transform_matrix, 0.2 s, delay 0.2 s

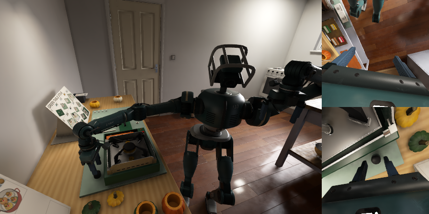R 494 -604 70, -3 9 -100, 97 26 -1, 48. L 309 171 327, 0 0 -100, 0 100 0, 110. Base. Camera 932 -230 618, -90 -15 -42, -18 98 2
right matrix: -0.257 0.966 -0.032 0.494 0.961 0.259 0.093 -0.604 0.098 -0.007 -0.995 0.070; gripper: 0.048
left matrix: -1.000 -0.001 0.000 0.309 -0.001 1.000 -0.001 0.171 0.000 -0.001 -1.000 0.327; gripper: 0.110
base: 0.000 0.000 0.000

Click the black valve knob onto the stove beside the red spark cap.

right matrix: -0.263 0.964 -0.023 0.495 0.960 0.264 0.091 -0.604 0.093 0.002 -0.996 0.058
